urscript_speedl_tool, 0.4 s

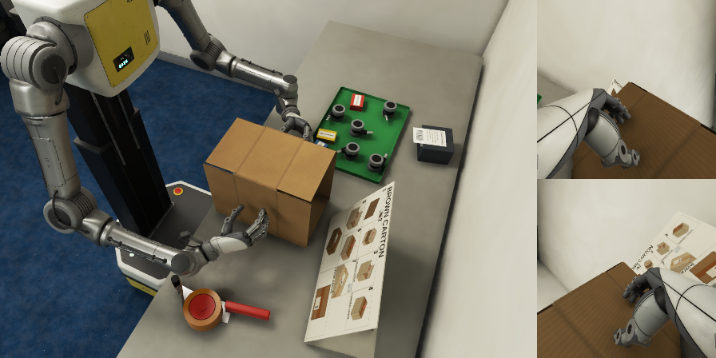R -62 1029 650, 43 -6 90, 87 -24 -43, 59, tips 12 13 134, 25 89 135, 7 89 135, -11 90 131. L 57 1026 899, -43 6 -90, -87 23 43, 59, tips 12 -13 134, 25 -89 136, 7 -88 135, -11 -89 131. Base. Camera 1992, -1 80 60, 100 1 0

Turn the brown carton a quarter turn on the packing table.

speedl(in_tool([0.000, 0.000, 0.044, -0.02, 0.00, 0.00]), a=5) # right
rq_move(109) # right
set_thumb([0.000, 0.000, 0.000]) # right
set_index([0.000, 0.000, 0.000]) # right
set_middle([0.000, 0.000, 0.000]) # right
set_ring([0.000, 0.000, 0.000]) # right
speedl(in_tool([-0.001, -0.003, 0.042, -0.02, 0.01, 0.00]), a=5) # left
rq_move(110) # left
set_thumb([0.000, 0.000, 0.000]) # left
set_index([0.000, 0.000, 0.000]) # left
set_middle([0.000, 0.000, 0.000]) # left
set_ring([0.000, 0.000, 0.000]) # left
set_base([0.000, 0.000, 0.000])
